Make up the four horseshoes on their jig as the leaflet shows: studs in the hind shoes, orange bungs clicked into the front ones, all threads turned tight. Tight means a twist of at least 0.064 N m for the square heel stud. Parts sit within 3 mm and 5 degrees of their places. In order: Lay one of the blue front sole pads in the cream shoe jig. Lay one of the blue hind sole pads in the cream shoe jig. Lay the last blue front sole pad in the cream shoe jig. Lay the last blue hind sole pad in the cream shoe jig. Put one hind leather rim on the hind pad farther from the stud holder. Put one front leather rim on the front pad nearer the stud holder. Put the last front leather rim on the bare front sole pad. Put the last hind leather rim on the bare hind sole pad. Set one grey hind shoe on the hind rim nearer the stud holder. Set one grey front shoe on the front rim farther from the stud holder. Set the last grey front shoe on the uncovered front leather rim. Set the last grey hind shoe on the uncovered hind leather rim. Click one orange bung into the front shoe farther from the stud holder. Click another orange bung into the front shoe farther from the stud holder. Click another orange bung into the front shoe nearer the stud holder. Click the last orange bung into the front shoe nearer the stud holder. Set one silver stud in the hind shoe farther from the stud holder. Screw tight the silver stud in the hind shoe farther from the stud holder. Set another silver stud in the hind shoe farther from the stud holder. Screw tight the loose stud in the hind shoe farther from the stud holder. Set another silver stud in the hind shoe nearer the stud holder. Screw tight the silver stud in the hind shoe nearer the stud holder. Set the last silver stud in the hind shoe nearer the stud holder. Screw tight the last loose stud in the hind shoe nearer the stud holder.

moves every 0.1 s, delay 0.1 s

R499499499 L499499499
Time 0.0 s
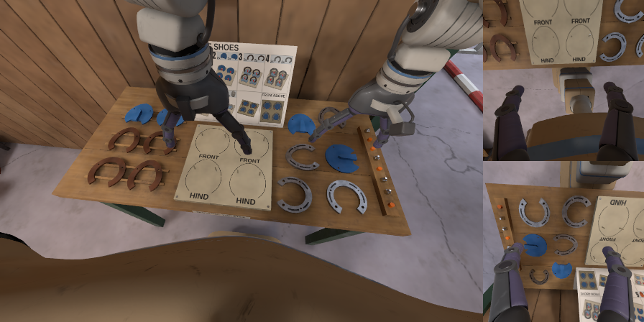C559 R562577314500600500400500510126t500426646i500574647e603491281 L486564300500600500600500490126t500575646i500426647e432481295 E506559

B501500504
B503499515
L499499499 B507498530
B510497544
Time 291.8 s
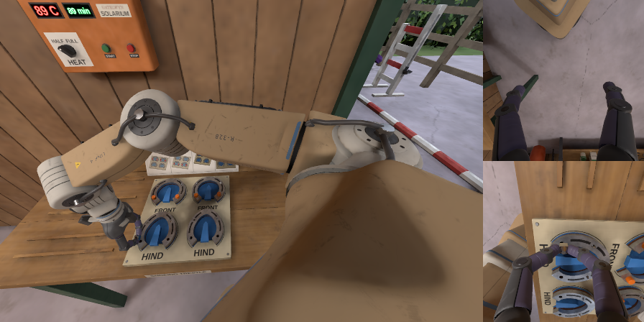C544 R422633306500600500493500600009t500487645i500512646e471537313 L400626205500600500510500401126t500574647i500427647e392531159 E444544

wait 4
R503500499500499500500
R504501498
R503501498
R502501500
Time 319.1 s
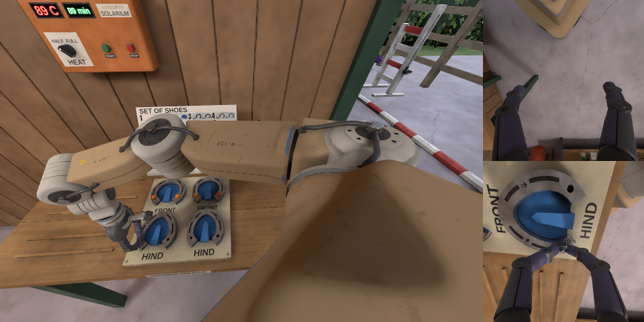C544 R421636305500600500496500400009t500486645i500512646e471546311 L400626205500600500510500401126t500574647i500427647e392531159 E444544

R503498500500552500500
R503498500500551500500e500501497
R503498500500552500500
R503498500500552500500e500500497
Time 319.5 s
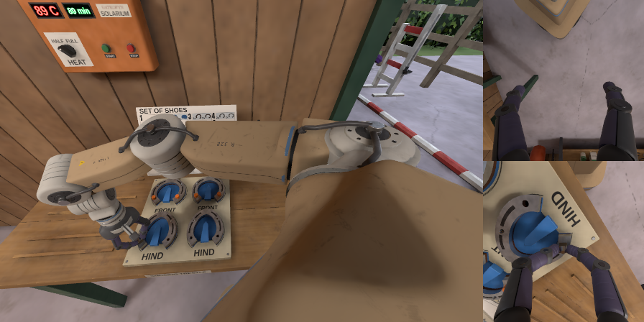C544 R421636306500600500426500433009t500486646i500512646e471546311 L400626205500600500510500401126t500574647i500427647e392531159 E444544

R503499500500552501500e499498500
R503498500500551501500
R503498500500552500500e499502496
R503498500500541500500
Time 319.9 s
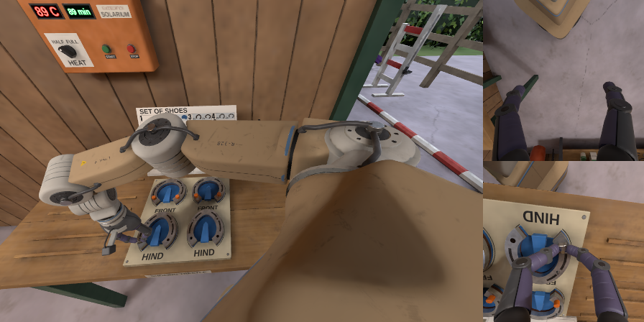C544 R421636306500600500400500505009t500486646i500512646e471547311 L400626205500600500510500401126t500574647i500427647e392531159 E444544

R503498500500520500500e499498498
hold
hold
hold
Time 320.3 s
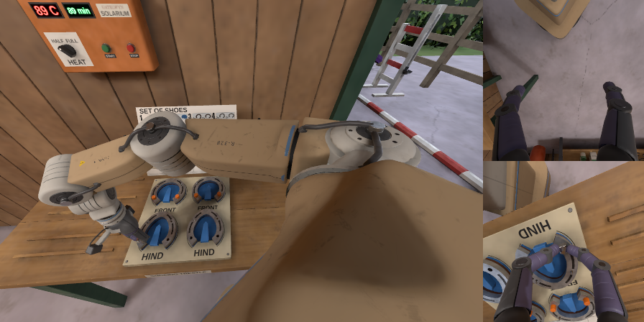C544 R422636306500600500405500531010t500486646i500513647e471545311 L400626205500600500510500401126t500574647i500427647e392531159 E444544

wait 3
Rt500505498i500492497
R503498500t500499500i500499500
Rt500498500i500502500
Rt500496500i500504500
R503498500t500493500i500508499
Rt500493500i500508499
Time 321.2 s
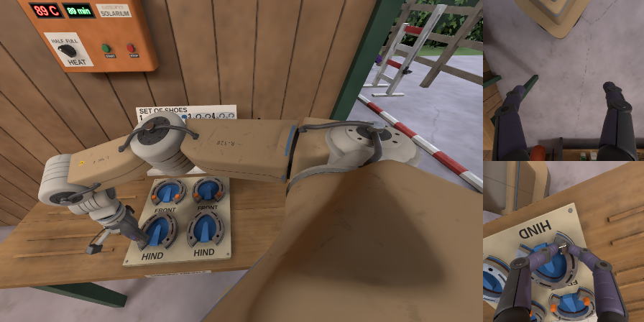C544 R422636306500600500405500531020t500481646i500517647e471545311 L400626205500600500510500401126t500574647i500427647e392531159 E444544

R502498500t500497500i500505500
hold
hold
Ri500499500
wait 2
R503489500t500503499i500494498
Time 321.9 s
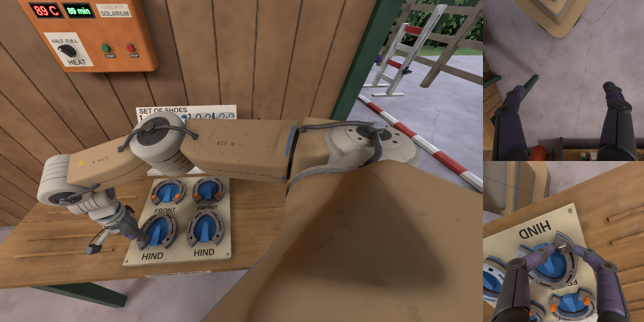C544 R421635306500600500405500531027t500478646i500522647e471545311 L400626205500600500510500401126t500574647i500427647e392531159 E444544

R506480502t500514495i500480492
R519484508500499500500t500505499i500492498e510483529
R534491514500498500500t500514495i500480492e518483544
R548496519499497500500t500493503i500510504e528487552
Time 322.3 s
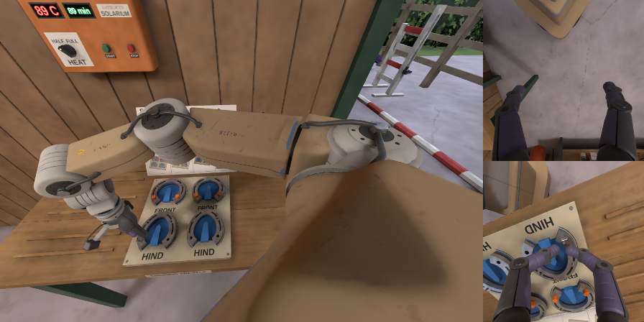C544 R426630308500600501405500530006t500487643i500509643e476539324 L400626205500600500510500401126t500574647i500427647e392530160 E444544

R555497522499496500500
R558499524500496499500i500514505
R559499524500496499500
R559499524499496499500
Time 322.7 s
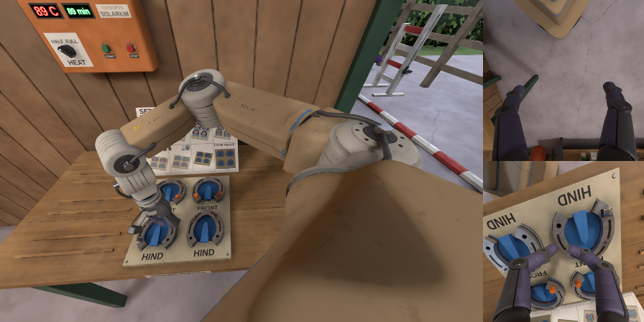C544 R449630318499600501403499525020t500481646i500518646e492537345 L400626205500600500510500401126t500574647i500427647e392531159 E444544

R559499525499496499500e545496533
R559500525500496499500
R557500524500496499500
R556499524500496499500
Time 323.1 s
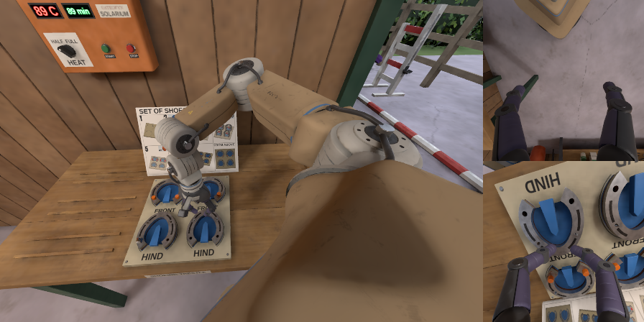C544 R474629328499600500402499519022t500480646i500519646e515536359 L399626205500600500510500401126t500574647i500427647e392531159 E444544

R556499524500496499500
R558499524500496499500
R557499524500496499500
R556499523500496499500
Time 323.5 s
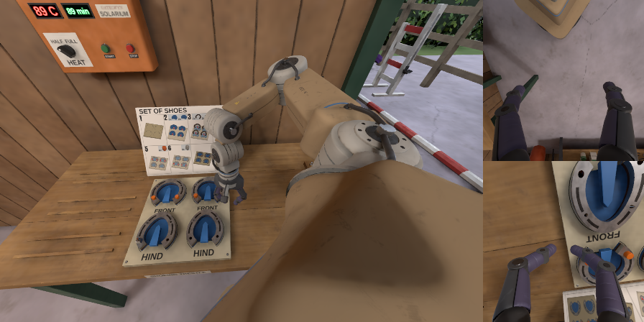C544 R498629339499600500401499513022t500480646i500519646e543537363 L399626205500600500510500401126t500574647i500427647e392531159 E444544

R557499522500496499500
R558499520501496500500
R559499518501496500500
R558499512500496499500
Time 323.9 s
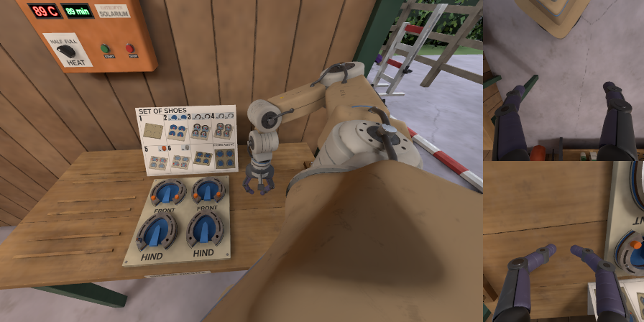C544 R523630349499600500400499507022t500480646i500519646e575539354 L399626205500600500510500401126t500574647i500427647e391531159 E444544

R559500506500496499500
R561500499500496499500e549491457 Le501500501
R560498493501496499500e541478456
R560497489501496499500e536481452
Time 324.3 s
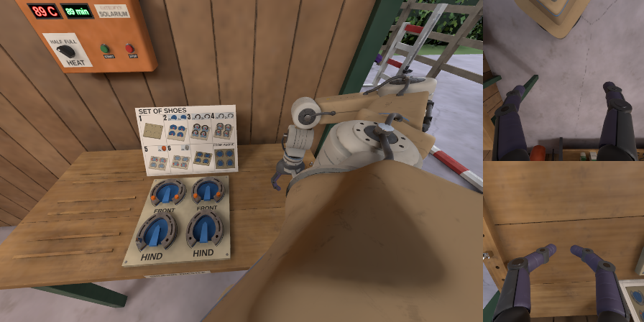C544 R546630351499600499400499502022t500480646i500519646e593538340 L399625205500600500510500401126t500574647i500427647e391531159 E444544

R559498485501496500500e532488446
R557499482500496500500e526488447
R556499481500496500500e518489451
R546502484500496499500e512494461
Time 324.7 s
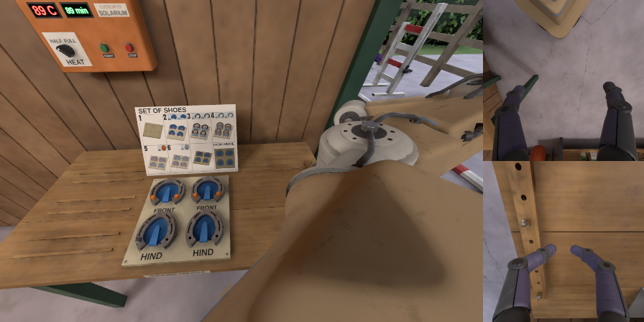C544 R575630345499600500400499495022t500480646i500519646e609530312 L399626205500600500510500401126t500574647i500427647e391531160 E444544

R534505488501497499500e505495476
R520509493e501492492
R510511496500499500500e498494505
R504507498e498497506
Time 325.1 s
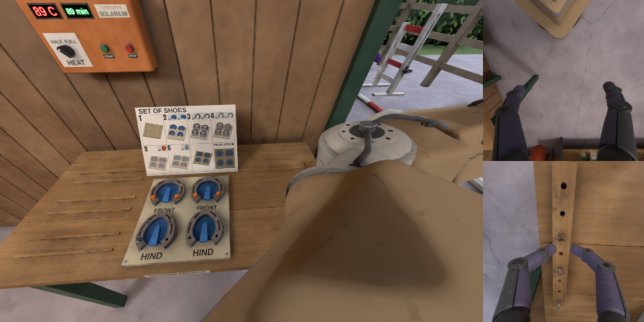C544 R588633341500600500400500491022t500480646i500519646e610527307 L399625206500600500510500401126t500574647i500427647e391530160 E444544

hold
hold
hold
hold
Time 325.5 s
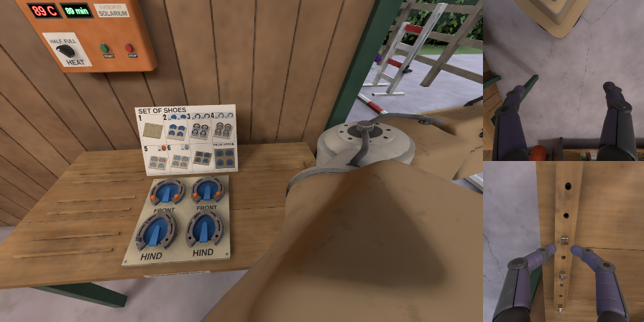C544 R588634341500600500400500491022t500480646i500519646e610527307 L399625205500600500510500401126t500574647i500427647e391530159 E444544

hold
R499499498
R498499498
hold
R499499499
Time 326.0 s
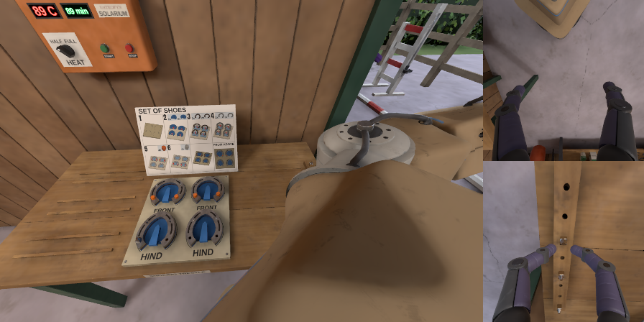C544 R588634341500600500400500491022t500480646i500519646e610527307 L399625205500600500510500401126t500574647i500427647e391530159 E444544

R500499499
hold
hold
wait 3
R501504498500502500500
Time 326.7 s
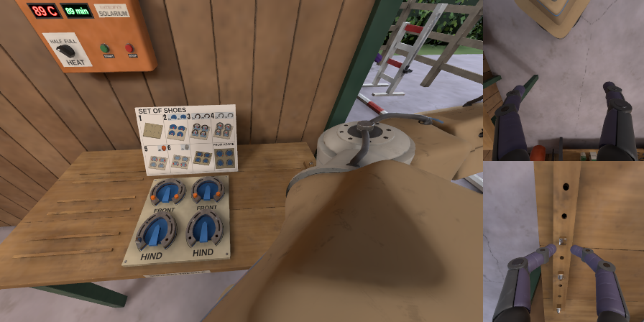C544 R588634341500600500400500491022t500480646i500519646e610527307 L399625205500600500510500401126t500574647i500427647e391530159 E444544

R502509497500504500500
R501511497500504500500
R501510497
R501508498501501500500
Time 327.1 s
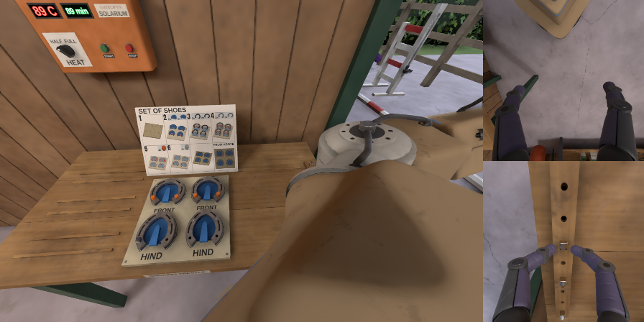C544 R588639340500600500400500496022t500480646i500519646e610530308 L399625205500600500510500401126t500574647i500427647e391530159 E444544

R500505499
hold
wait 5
Rt500505500i500496500
R501499499
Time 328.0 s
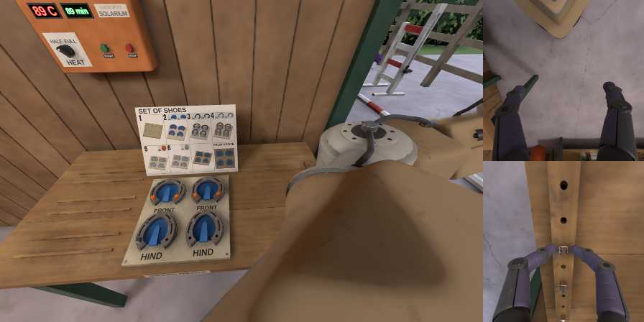C544 R588640340500600500400500496022t500480646i500519646e610531308 L399625205500600500510500401126t500574647i500427647e391530159 E444544

Rt500505500i500496500
Rt500499499i500496500
Rt500499499i500496500
Ri500496500
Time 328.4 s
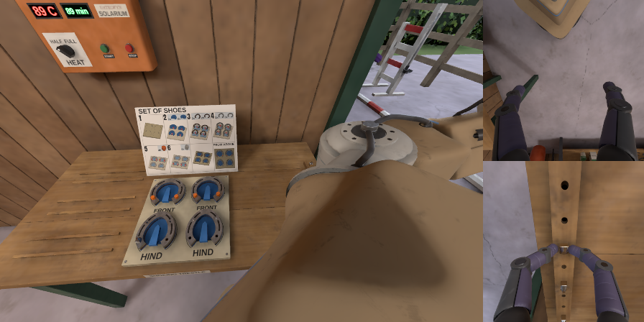C544 R588640340500600500400500496016t500482646i500514646e610531308 L399625205500600500510500401126t500574647i500427647e391530159 E444544

Ri500496500
Rt500501500i500498499
Rt500505499i500493497
Rt500509497i500487494
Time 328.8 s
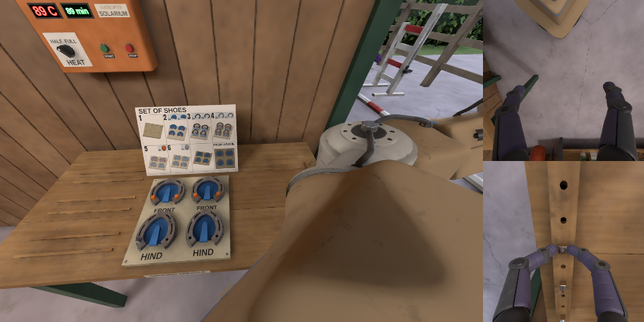C544 R588640340500600500400500496013t500483646i500512646e610531308 L399625205500600500510500401126t500574647i500427647e391530159 E444544

Rt500509496i500486493
Rt500509497i500485494
hold
hold
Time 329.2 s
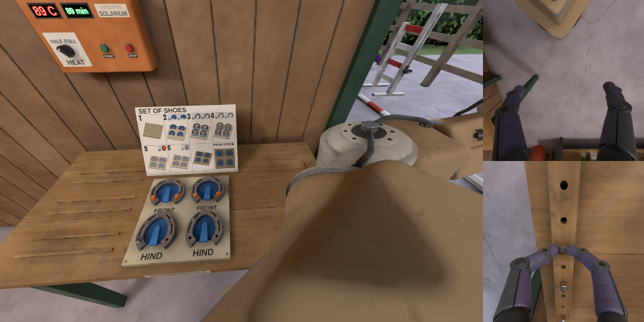C544 R588641340500600500400500496009t500485645i500511645e610531308 L399625205500600500510500401126t500574647i500427647e391530159 E444544

R501488499
R499476500500499500500e498481499
R490470502500491500500e495472506
R478470506500480500500
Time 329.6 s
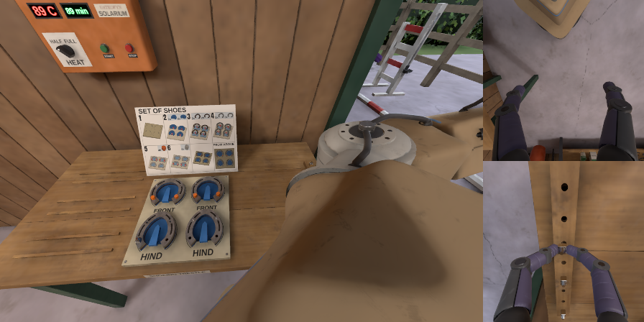C544 R587634340500600500400500494009t500485645i500510646e609524309 L399625205500600500510500401126t500574647i500427647e391530160 E444544

R464481512500467500500
R451492516500455500500
R445498518500450500500
R444500518500450500500e474517551
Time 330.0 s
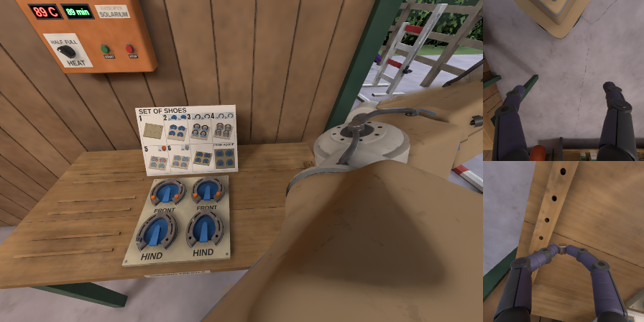C544 R569628346500600500419500441009t500485645i500510646e602523326 L399626206500600500510500401126t500574647i500427647e391531160 E444544

R444499514500450500500e471521547
R442498510500449500500e466522546
R442499504500449500500e461524543
R441499500500449500500
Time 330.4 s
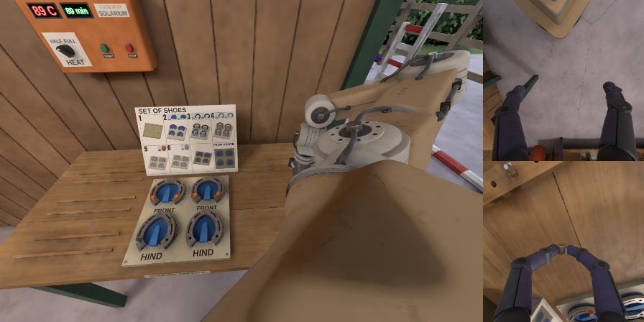C544 R548628351500600500473500404009t500485645i500510646e592530341 L399625205500600500510500401126t500574647i500427647e391530159 E444544

R442498493500449500500
R442498487500449501500
R444499480501449501500e440518526
R445499475501449500500e433510522
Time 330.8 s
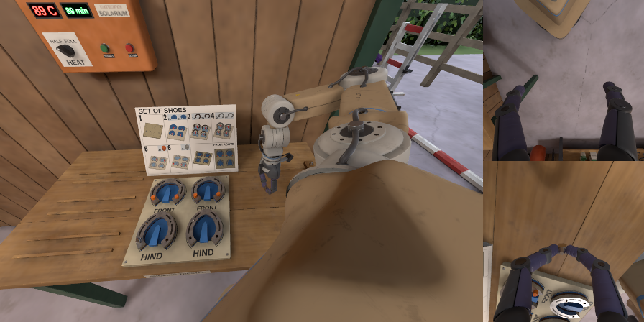C544 R519628348500600500557500418009t500485645i500510646e564542359 L399625205500600500510500401126t500574647i500427647e391530159 E444544

R447498473500449500500e430498516
R448499471500450500500e426489508
R449498471500450501500e426480500
R450498471500450500500e430480492
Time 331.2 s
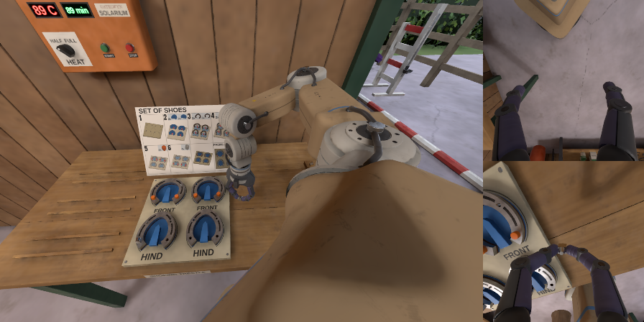C544 R496628336500600500598500482009t500485645i500510646e532538363 L399625205500600500510500401126t500574647i500427647e392531159 E444544

R450498471500450500500e434490485
R449498470499449501500e441496480 Le500502500
R448498470499448501500
R449499471500449501500
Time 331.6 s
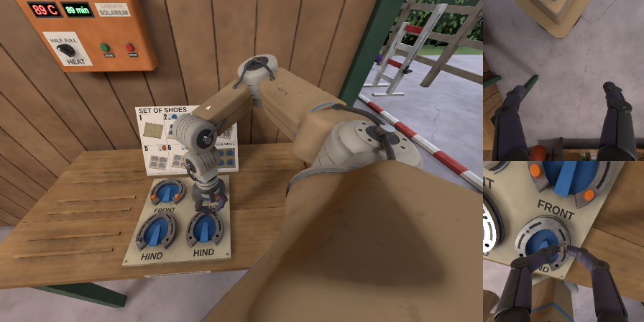C544 R473628324500600500583499556009t500485645i500510646e505534354 L399625205500600500510500401126t500574647i500427647e392531159 E444544

R450499471500449501500
R453499472500452500500
R461499477500460501500
R471501483500470501500
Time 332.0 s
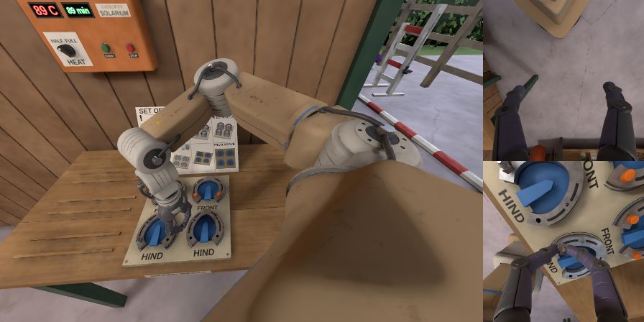C544 R454628313501600501530499595009t500485645i500510646e490534343 L400625205500600500510500401126t500574647i500427647e392531159 E444544

R480503489500479501500
R489505493499487501500
R494508496499492501500
R498509499500496501500
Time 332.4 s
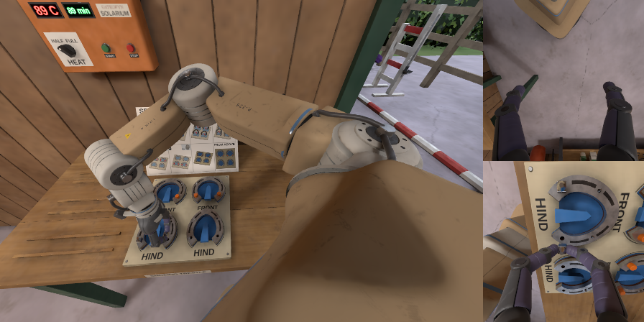C544 R444630307500600500496500600009t500485645i500510646e482534335 L400625205500600500510500401126t500574647i500427647e392531159 E444544

R500505500
hold
hold
R502498500500500500500
hold
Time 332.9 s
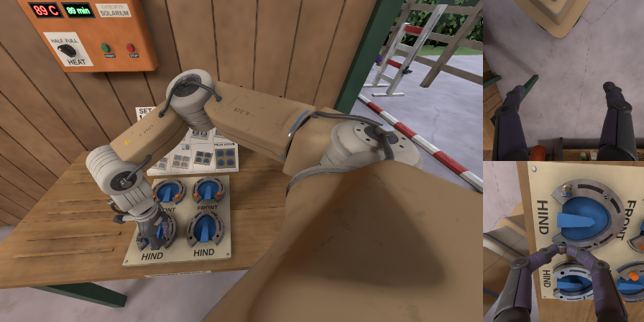C544 R443632307500600500493500600009t500485645i500510646e481536333 L400625205500600500510500401126t500574647i500427647e392531159 E444544

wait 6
R503499501
hold
hold
hold
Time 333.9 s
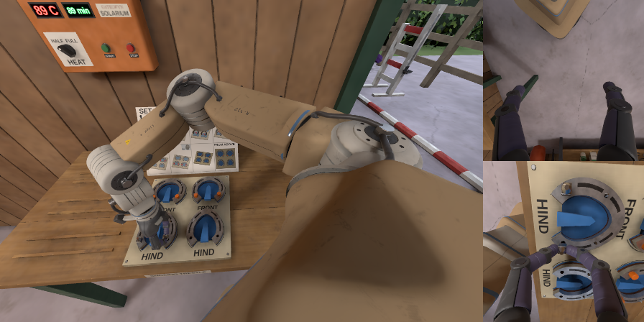C544 R443632307500600500493500600009t500485645i500510646e482536334 L400625205500600500510500401126t500574647i500427647e392531159 E444544

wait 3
R501501501496500500500
R501502502493500500500
R501502502495500500500
R501501501498500500500
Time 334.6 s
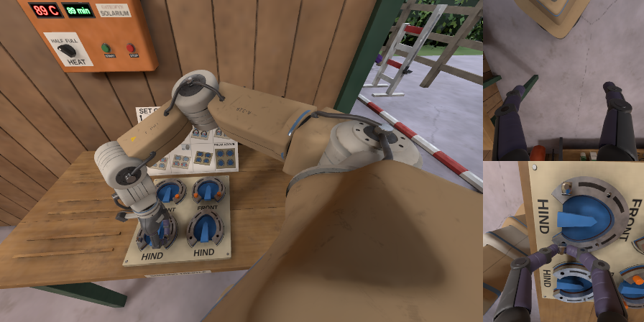C544 R443634307500600494493506600009t500485645i500510646e483537336 L400625205500600500510500401126t500574647i500427647e392531159 E444544

R501501500
hold
R501500500
R502501500
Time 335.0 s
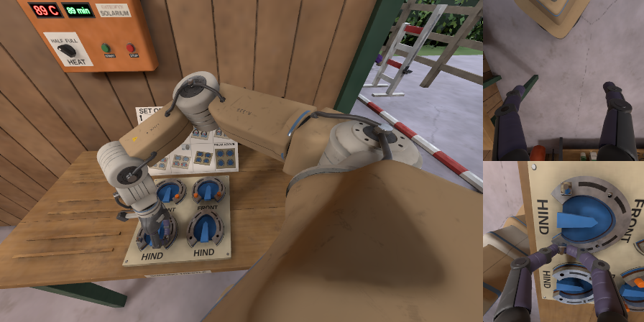C544 R443634307500600493493507599009t500485645i500510646e483538336 L400625205500600500510500401126t500574647i500427647e392531159 E444544

R502501500
R501501500
hold
hold
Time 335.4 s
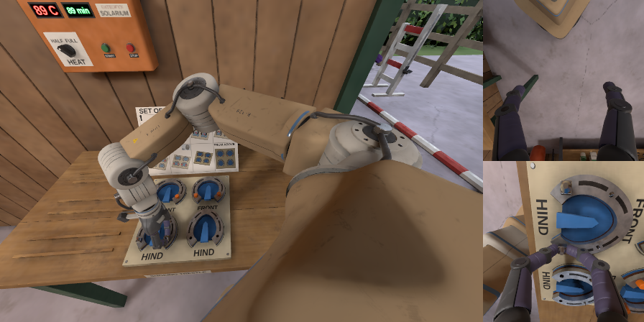C544 R443635307500600493493507599009t500485645i500510646e483538336 L400625205500600500510500401126t500574647i500427647e392531159 E444544

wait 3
R502499499504500500500
R502499498507504500500
R502499498505523500500
R502499499502543500500
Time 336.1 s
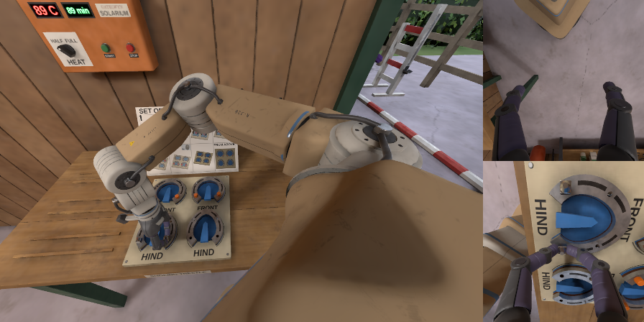C544 R443635307500600499500501600009t500485645i500511646e482538334 L400625205500600500510500401126t500574647i500427647e392531159 E444544

R502499500500552500500
R502499500500556500500
R502500499500555500500e501507500
R502500499500555500500e498501498
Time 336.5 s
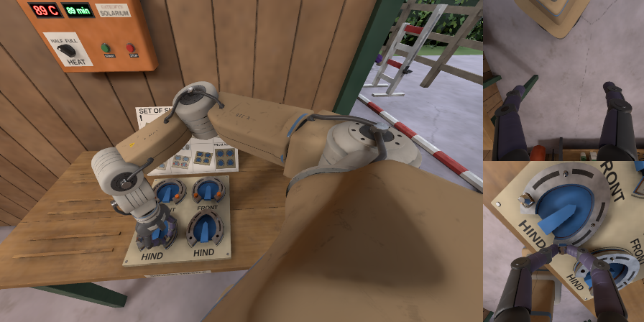C544 R443635307500600500570500571009t500485645i500511646e483543335 L400625205500600500510500401126t500574647i500427647e392531159 E444544

R502499499500555500500e498499498
R502499499500554500500e498501498
R501500499500555500500e499500498
R501500499500555500500
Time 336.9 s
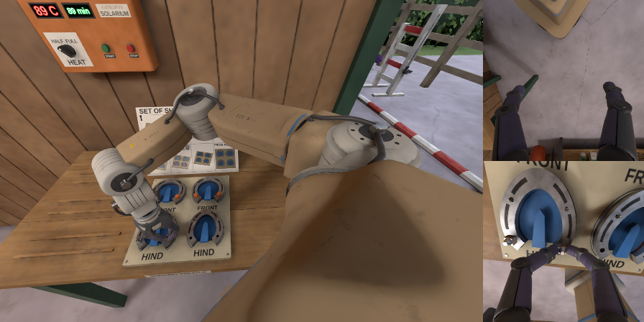C544 R443636307500600500600500496009t500485645i500511646e482542334 L400626205500600500510500401126t500574647i500427647e392531159 E444544

R501499499500554500500e500502499
R501499499500555500500e497500497
R501500499500556500500e497498497
R501500500500555500500
